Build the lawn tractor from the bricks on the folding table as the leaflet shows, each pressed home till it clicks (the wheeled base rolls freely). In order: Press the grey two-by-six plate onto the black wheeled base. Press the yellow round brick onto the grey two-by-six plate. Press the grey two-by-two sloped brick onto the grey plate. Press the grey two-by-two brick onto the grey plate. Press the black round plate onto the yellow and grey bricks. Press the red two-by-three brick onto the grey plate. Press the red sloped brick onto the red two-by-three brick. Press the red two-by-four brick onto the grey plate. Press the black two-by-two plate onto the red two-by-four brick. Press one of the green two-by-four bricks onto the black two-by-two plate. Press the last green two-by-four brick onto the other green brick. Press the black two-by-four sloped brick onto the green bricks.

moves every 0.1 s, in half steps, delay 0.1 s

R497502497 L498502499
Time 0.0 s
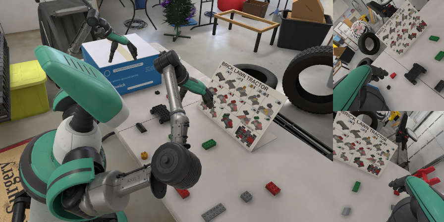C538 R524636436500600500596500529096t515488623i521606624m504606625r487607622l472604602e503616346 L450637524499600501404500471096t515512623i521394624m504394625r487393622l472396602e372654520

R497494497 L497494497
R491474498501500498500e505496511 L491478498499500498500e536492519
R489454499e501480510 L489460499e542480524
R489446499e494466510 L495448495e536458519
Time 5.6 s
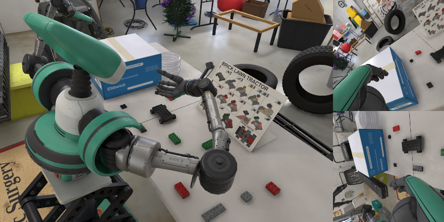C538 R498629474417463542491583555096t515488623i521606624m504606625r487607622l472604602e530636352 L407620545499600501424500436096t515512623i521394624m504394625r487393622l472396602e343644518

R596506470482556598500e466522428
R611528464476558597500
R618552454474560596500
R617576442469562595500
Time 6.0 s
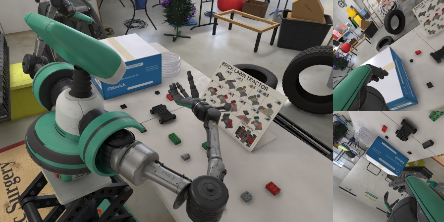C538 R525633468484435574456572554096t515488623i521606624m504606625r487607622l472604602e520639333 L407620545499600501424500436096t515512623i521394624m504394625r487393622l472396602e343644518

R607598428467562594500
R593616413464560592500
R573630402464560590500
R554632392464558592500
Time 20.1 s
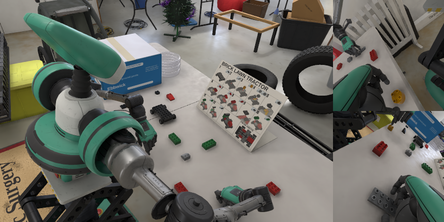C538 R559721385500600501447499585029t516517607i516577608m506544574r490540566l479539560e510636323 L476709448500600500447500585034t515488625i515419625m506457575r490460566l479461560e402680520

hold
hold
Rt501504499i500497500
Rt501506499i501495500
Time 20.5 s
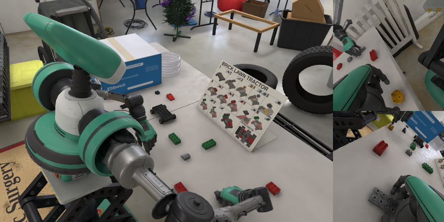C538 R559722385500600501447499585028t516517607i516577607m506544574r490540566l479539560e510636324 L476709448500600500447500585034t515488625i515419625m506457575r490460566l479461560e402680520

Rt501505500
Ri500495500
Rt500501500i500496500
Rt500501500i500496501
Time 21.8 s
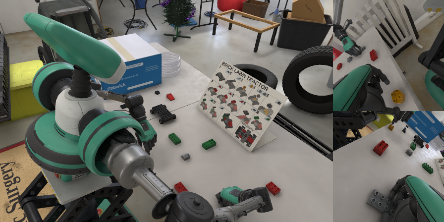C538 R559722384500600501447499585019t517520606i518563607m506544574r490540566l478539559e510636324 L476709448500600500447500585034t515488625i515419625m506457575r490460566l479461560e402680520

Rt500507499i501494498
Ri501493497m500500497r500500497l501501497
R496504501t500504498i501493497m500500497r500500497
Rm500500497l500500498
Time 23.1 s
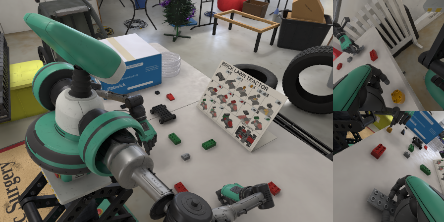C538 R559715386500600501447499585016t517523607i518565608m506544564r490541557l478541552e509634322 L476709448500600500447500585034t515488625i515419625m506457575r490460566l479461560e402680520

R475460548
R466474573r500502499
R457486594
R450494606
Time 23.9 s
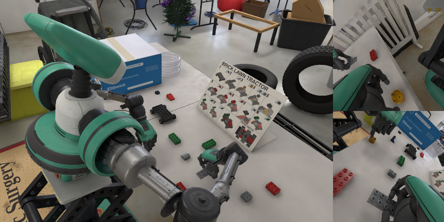C538 R541708425500600500447500585017t517523607i518565608m506545563r490543556l478542551e518641331 L476709448500600500447500585034t515488625i515419625m506457575r490460566l479461560e402680520

R445496614e553540583
R447498611e551536592
R447496613
R445498612
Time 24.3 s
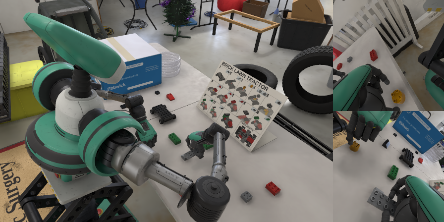C538 R529707450499600500447500585017t517523607i518565608m506545563r490543556l478542551e527648348 L476709448500600500447500585034t515488625i515419625m506457575r490460566l479461560e402680520

R447496613
R447496611e525524619
R445498612e516518624
R445498614501498498500e507518627
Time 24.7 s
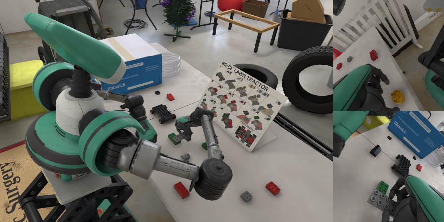C538 R518706475499600500447500585017t517523607i518565608m506545563r490543556l478542551e533652371 L476709448500600500447500585034t515488625i515419625m506457575r490460566l479461560e402680520

R447498613t498503497i502492496e497516629
R447498611e486512626
R448498609e475508623
R449498605e463506619
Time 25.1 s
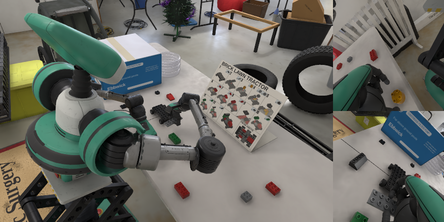C538 R507705500499600499446500584017t516523607i518565608m506545563r490543556l478542551e531654396 L476709448500600500447500585034t515488625i515419625m506457575r490460566l479461560e402680520

R455498595e458506608
R460502583e455506595
R468510566e456508578
R476514552e459508563
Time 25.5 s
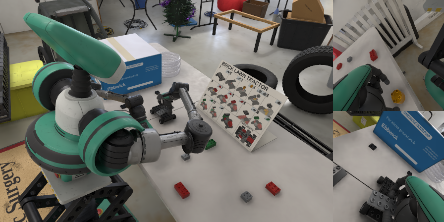C538 R498705519499600499446500584017t516523607i518565608m506545563r490543556l478542551e523654415 L476709448500600500447500585034t515488625i515419625m506457575r490460566l479461560e402680520

R485522531
R491524513
R496516501
hold
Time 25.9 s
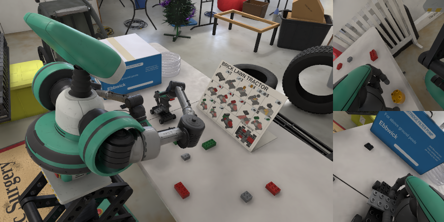C538 R496709524500600500446500584017t516523607i518565608m506545563r490543556l478542551e519655420 L476709448500600500447500585034t515488625i515419625m506457575r490460566l479461560e402680520

hold
R499502496
hold
hold
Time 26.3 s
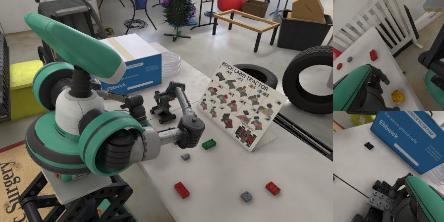C538 R496709524500600500446500584017t516523607i518565608m506545563r490543556l478542551e519655420 L476709448500600500447500585034t515488625i515419625m506457575r490460566l479461560e402680520

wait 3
R497504497502508499500t500503498
R498506499504516501500
R497506497502512501500
R497504497502506499500
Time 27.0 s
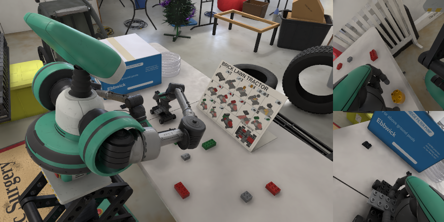C538 R496710524499600502452498588017t516523607i518565608m506545563r490543556l478542551e520656418 L476709448500600500447500585034t515488625i515419625m506457575r490460566l479461560e402680520

R498506499
R498508499500500500500
R497508497
R497508497
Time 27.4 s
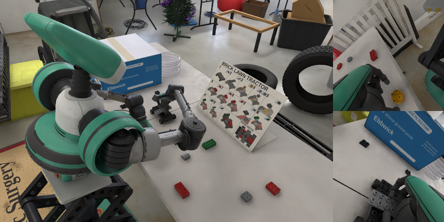C538 R496711524499600502453498588017t516523607i518565608m506545563r490543556l478542551e520657418 L476709448500600500447500585034t515488625i515419625m506457575r490460566l479461560e402680520

R497506497
R497506497
hold
hold
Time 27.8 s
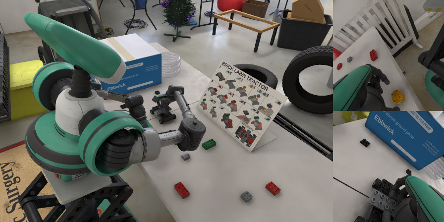C538 R496712524499600502453497588017t516523607i518565608m506545563r490543556l478542551e520657418 L476709448500600500447500585034t515488625i515419625m506457575r490460566l479461560e402680520

hold
R497502497t500502499i500494497
Rt500501500i500498499
R497500497t500499500i500501500
Rt500498500
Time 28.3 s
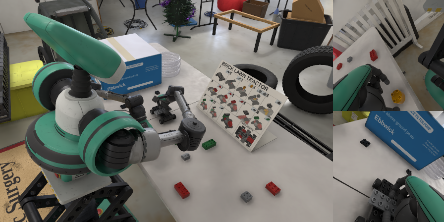C538 R496712524499600502453498588017t516523607i518566608m506545563r490543556l478542551e520657418 L476709448500600500447500585034t515488625i515419625m506457575r490460566l479461560e402680520

Rt500497500i500502500
R498498499t500497500i500503500
R498494499t499495500i500505500
R496490499t500497500i500505500m500500502r500499501l500499501
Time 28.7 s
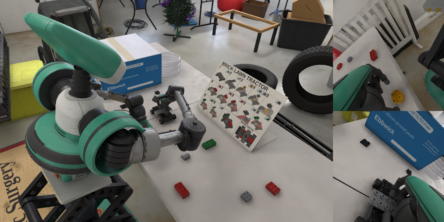C538 R496712524499600502453498588022t516520607i518568608m506545563r490543556l478542551e520657418 L476709448500600500447500585034t515488625i515419625m506457575r490460566l479461560e402680520

R497486497t501500500i499504500m500499505r500499502l500500503
R497482497t501503500m500500506r500498506l500499504
Ri499501500m500500506r500499504l501497504
R498496499m500500506r500499507l501498505
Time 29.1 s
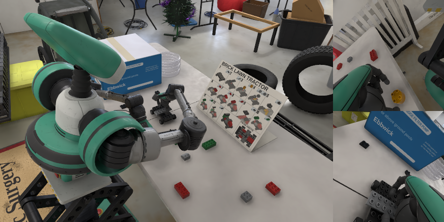C538 R496709524499600502453497588024t516519607i517573608m506544568r490541560l478541554e520656418 L476709448500600500447500585034t515488625i515419625m506457575r490460566l479461560e402680520

Rr500499505
Rm500499503
R497500497500502500500t501503500i500497500l500500502
R497500497500512500500t501508500i500491500m500500501r500500501
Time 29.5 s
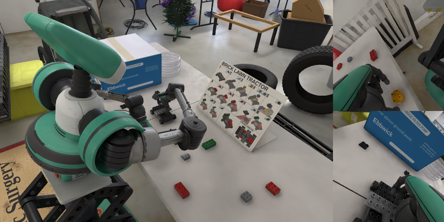C538 R496709524499600502453498588023t516521607i517573608m506544574r490540565l479539558e520656418 L476709448500600500447500585034t515488625i515419625m506457575r490460566l479461560e402680520

R497500497500526500500t501512500i501488500
R497500497500542500500i501495500e504488501
R499500496499558498500i501495500
R499500496499570498500t500495499i500498499l501500499
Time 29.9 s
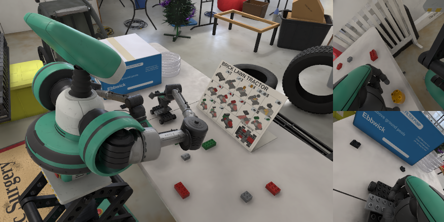C538 R496709524499600502476498597007t517532607i518563608m506544574r490540566l478539560e523652416 L476709448500600500447500585034t515488625i515419625m506457575r490460566l479461560e402680520

R497500497498580501500t500494500i500497500l501500500
R497500497498584501500t500499500
R497500497500584500500i500499500
R497502497499580498500t500505500e464508545
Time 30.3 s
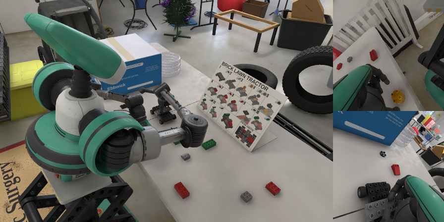C538 R497708523500600501534499594008t517529607i518561608m506544574r490540566l479539560e520653420 L476709448500600500447500585034t515488625i515419625m506457575r490460566l479461560e402680520

R497502495498576499500t500501499i500498499
R497500497498566499500t501503498i501496498m500500498r500500498l500500499
R497502497498552501500t500500499i500499500m500500501r499500500l499500500
R497502497498536501500t500502499i500498499m500500499r500500499l500500499
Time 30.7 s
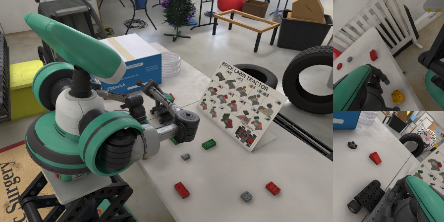C538 R497708523500600501577499564004t518533605i519559607m506544573r490540565l479539559e513654428 L476709448500600500447500585034t515488625i515419625m506457575r490460566l479461560e402680520

R497504497498522499500t500500501i500502501m500500501r500500501l500500501
R497510497
R497518497t500500501i500502501
R498518499500500500500
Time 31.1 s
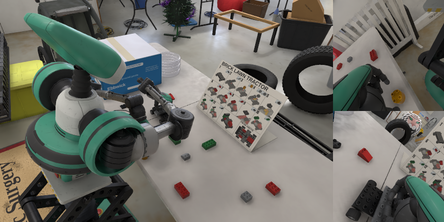C538 R497710523500600500585500552004t518533606i519560608m506543574r490540566l479539560e510656430 L476709448500600500447500585034t515488625i515419625m506457575r490460566l479461560e402680520

R498518499e493502506
R497520497i499501501e493504506
R497524497
R497528497i499502502
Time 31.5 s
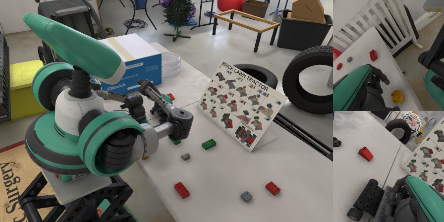C538 R497711523501600501585499552002t518534605i519559606m506543574r490540566l479539560e510656430 L476709448500600500447500585034t515488625i515419625m506457575r490460566l479461560e402680520

R497530497t500499502i499502503
R498528494t500498503i499503504
R498528494
Rt500500501i499501502r500500499l500500499
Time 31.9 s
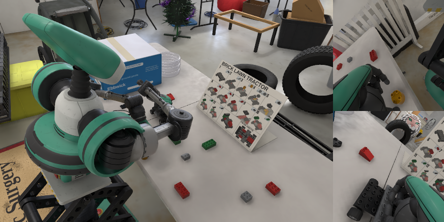C538 R497712523501600502585498552001t518535604i519559605m506543574r490540566l479539560e510656430 L476709448500600500447500585034t515488625i515419625m506457575r490460566l479461560e402680520

Rt500503500i500499501m500500497r500500497l500500497
Rl501500497
Rm500500497r500500497
Rm500500497r500500497l501501497
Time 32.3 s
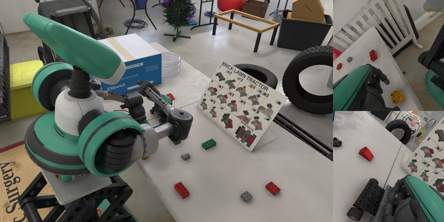C538 R497712523501600502585498552000t518536603i519559604m506544572r490540563l479539557e510656430 L476709448500600500447500585034t515488625i515419625m506457575r490460566l479461560e402680520

R498524494r500500498l500500498 Lt500497500i500503500
R498516494t500499502i499501503m500500499r500500499l500500499 L500510500500498500500t500494500i500505500
R497506495t500494504i499507504m500500502r500500502l500500502 L500520500
R497498495t499490504i498510504r500499503l500499503 L498528501t500495500i500505500
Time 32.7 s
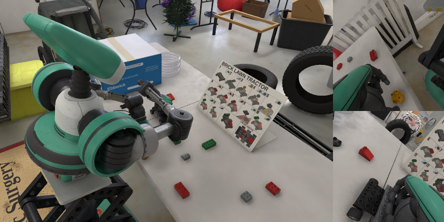C538 R497712523500600501585499552000t518537603i519558604m506544569r490540561l479539555e510656430 L476710448500600500446500584029t515484625i515422625m506457575r490460566l479461560e401681520

R497490497t499490503i498511503m500500502r500500502 L498530501499498498500t500496500i500505500
R498488499t499490503i498509503m500500502r500500502l500500502 L498526499t500496500i500505500
R498484499t500495500i500503500m500500503l500500502 L496522499t500496500i500505500
R497480497t500498500i500499500r500500502 L498516499t500495500i500505500
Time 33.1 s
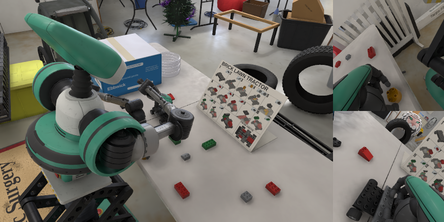C538 R497710523500600500585500552016t517526607i517570608m506543572r490540564l479539558e511655430 L476715448500600500445500584022t515479625i516428625m506457575r490460566l479461560e399682519

R497476497i500498499 Lt499495500i499505500
R498472499i500499500 L498504499t499495500i499505500
R498468499 Lt500499500i500501500
R498472499e498484507 Lt501489497i502511497m500500498r500500499l500500499
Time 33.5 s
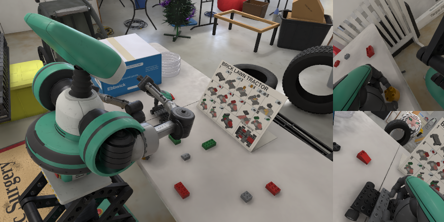C538 R497704523500600500585500552016t517525607i517569608m506544574r490540566l478539560e511653430 L476717448500600500445500584016t515475625i515431626m506457574r490460566l479461560e399682519

R498480499 Lt502478493i503522492m500500497r500500497l500500497
Lt503470489i504529488m500500497l501500497
Lm500500497r500500497
Lt503471489i505528489m500500497r500500497l501499497
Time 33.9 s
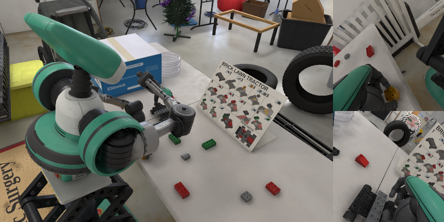C538 R497700523500600500585500553016t517525607i517569608m506544574r490540566l478539560e512650430 L476717448500600500445500584013t515474624i515433625m506457572r490460563l479461557e398682519

R498500499 Lm500500497
Lm500500497r500500497
Lm500500497r500500497l500500498
hold
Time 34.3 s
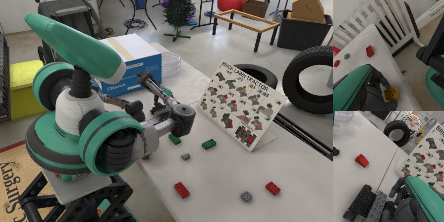C538 R497700523500600500585500553016t517525607i517569608m506544574r490540566l478539560e512650430 L476717448500600500445500584013t515473624i515433625m506457568r491460560l479460555e398682519

Lm500500497r499499497l500500498
L497502497
L499504496
Lm500499498r500499499l500499499
L498502499
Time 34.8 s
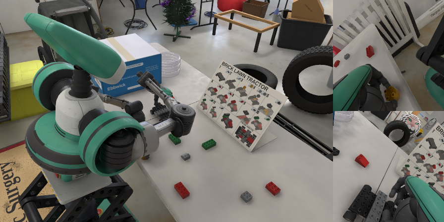C538 R497700523500600500585500553016t517525607i517569608m506544574r490540566l478539560e512650430 L476717448500600500445500584013t515473624i515433625m506457565r490459557l479460552e399683519

hold
Lm500499499r500499499l500499499
Rt500500501i500501502
Rt501495508i499508510
Rt500482516i497522517
Rt501472516i498530514
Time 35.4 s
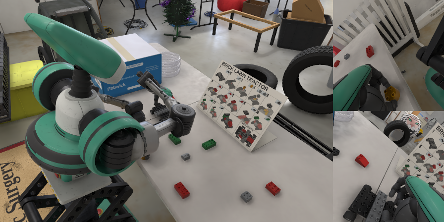C538 R497700523500600500585500553027t518519615i516578619m506544574r490540566l478539560e512650430 L476717448500600500445500584014t515473624i515433625m506455562r490458556l478458551e399683519

Rt501470508i500524506
Rt498480501i501512500
Rt497491499i501506499
Rt497495499i500504499
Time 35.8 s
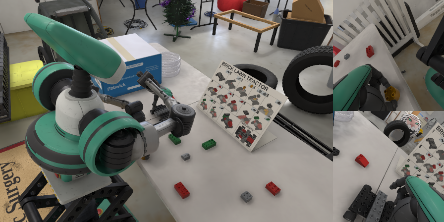C538 R497700523500600500585500553069t516489623i515604624m506544574r490540566l478539560e512650430 L476717448500600500445500584014t515473624i515433625m506455562r490458556l478458551e399683519

hold
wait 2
R503500487t500510502i500495502
R510498475500498500500t500516502i500489502
R518496458t500515501i500489501
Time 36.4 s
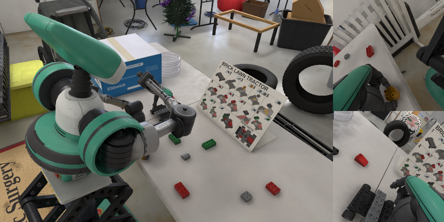C538 R498700520500600500585500553061t515496625i515600625m506544574r490540566l478539560e514651428 L476717448500600500445500584014t515473624i515433625m506455562r490458556l478458551e399683519

R522496444500496500500t500511500i500488500
R529494428500494500500t500509499i500490499
R535492414498494501500t500505500i500489500e550496425
R542490402498494501500t500506500i500495500e552492408
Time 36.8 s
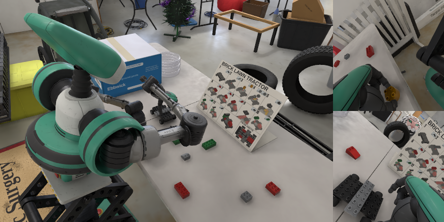C538 R505698505501600501583499556041t515509624i515585625m506544574r490540566l478539560e524651414 L476717448500600500445501584014t515473624i515433625m506455562r490458556l478458551e399683519

R548488392498492501500i500497500e548492392 L498500499
R549488388498492501500t500512499i500490499m500500498r500501498l501501498e540492384 L498486499
R549490388498492501500t500499500i500499500m499500500r500501500l501500500e530490378 L498470501
R549490390498492501500t500507499i500491499m500500499r500500499l500500499e519488375 L501454512
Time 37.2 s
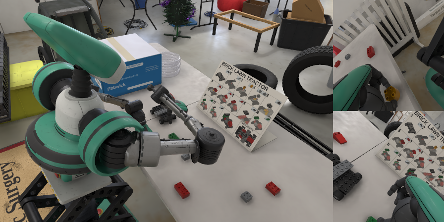C538 R516695482501600501579499561029t515516624i515577625m506544573r490540565l479539559e533648388 L476714448500600500445500584014t515473624i515433625m506455562r490458556l478458551e399682519

R547488390498492501500t500496500i500504500m500500501r500500501l500500501e505486372 L508448531
R545488397498494501500i500503500e493484380 L516458562
R541492406498494501500e482484393 L522470591501502502500
R533496421498494501500e478486411 L527482611
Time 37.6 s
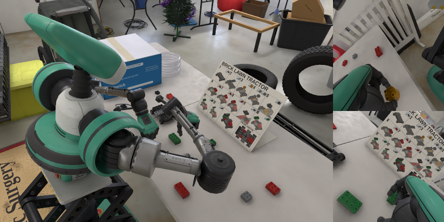C538 R526693460501600501576499565034t515513624i515581625m506544574r490540566l479539560e532644359 L480704461500600500446500584014t515473624i515433625m506455562r490458556l478458551e399675524

R525502438498496501500 L532488620
R518512458498498501500 L532490622
R510516475 L532490622
R503512489 L532492620502502499500t502472490i505529489r499499500
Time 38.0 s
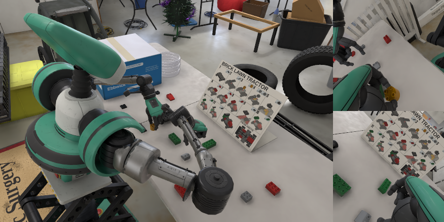C538 R531694450500600500575500567035t515513624i515581625m506544574r490540566l479539560e528642347 L487702487500600500446500584014t515473624i515433625m506455562r490458556l478458551e396670527

R499506496500500500500 L531490618
R498502499 L530490612
L527494602500500500500
L523502585
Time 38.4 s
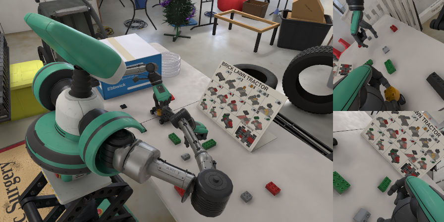C538 R531695449500600500575500567035t515513624i515581625m506544574r490540566l479539560e527642346 L494700512500600500447500585014t515473624i515433625m506455562r489457556l478458551e401666529

L517508566
L511518541
L503524520
L500516506
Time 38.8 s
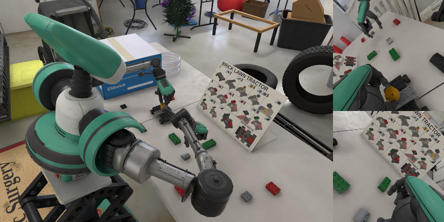C538 R531695449500600500575500567035t515513624i515581625m506544574r490540566l479539560e527642346 L497703523499600500447500585014t515473624i515433625m506455562r489457556l478458551e405666528

hold
hold
hold
L494504500501498498500
L489506499499496498500
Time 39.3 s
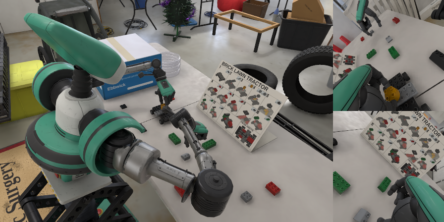C538 R531695449500600500575500567035t515513624i515581625m506544574r490540566l479539560e527642346 L498703523500600500447499585014t515473624i515433625m506455562r489457556l478458551e405666528

L491506498e510496497
L493508498500498500500
L496508499
L496510499
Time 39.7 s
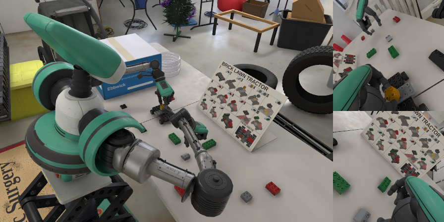C538 R531695449500600500575500567035t515513624i515581625m506544574r490540566l479539560e527642346 L496705523500600500445500583014t515473624i515433625m506455562r489457556l478458551e403666528

L498506499
L498506499
L498506499
L496506499
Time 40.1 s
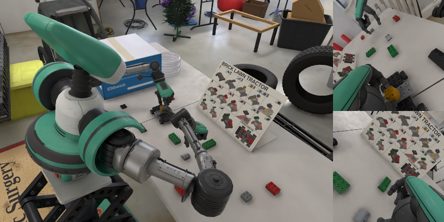C538 R531695450500600500575500567035t515513624i515581625m506544574r490540566l479539560e527642346 L497706523500600500445500583014t515473624i515433625m506455562r489457556l478458551e403666528

hold
L498504499
L498504499
hold
